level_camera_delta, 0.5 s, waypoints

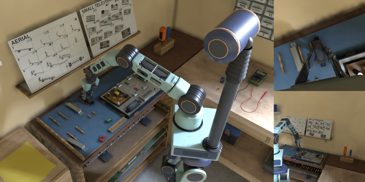R -309 1245 1310, -25 94 24, 72 1 70, 39. Base. Camera 1299, 1 68 74, 100 -1 0

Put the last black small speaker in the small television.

R550445513496517498491 B500500500
